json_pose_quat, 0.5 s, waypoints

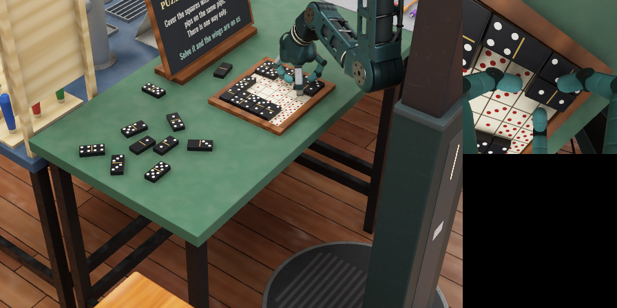R 303 -115 17, -7 -10 -99, -100 -6 7, 45, tips 0 -31 136, 27 15 137, -27 15 136. Base. Camera -582 1295 1168, 48 -60 -64, -79 -62 0
{"arm": {"position": [0.303, -0.115, 0.017], "rotation": [0.057, 0.728, -0.683, 0.009], "gripper": 0.045, "thumb": [0.000, -0.031, 0.136], "index": [0.027, 0.015, 0.137], "middle": [-0.027, 0.015, 0.136]}, "base": [0.000, 0.000, 0.000]}

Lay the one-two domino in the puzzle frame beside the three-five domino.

{"arm": {"position": [0.316, -0.085, 0.048], "rotation": [0.048, 0.779, -0.626, 0.003], "gripper": 0.046, "index": [0.027, 0.016, 0.137], "middle": [-0.027, 0.016, 0.137]}}
